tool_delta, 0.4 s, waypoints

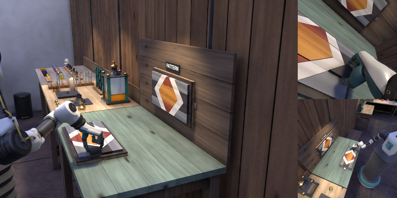R -251 572 1238, 2 100 2, 92 -3 39, 29, tips 14 17 124, 14 75 125, 7 45 62, -10 43 56, -22 42 51. Base. Camera 622, 0 27 96, 100 1 0

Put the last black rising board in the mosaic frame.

R501500501500500500485t501511498i501489498m500500500r500500500l500500500 B500500500
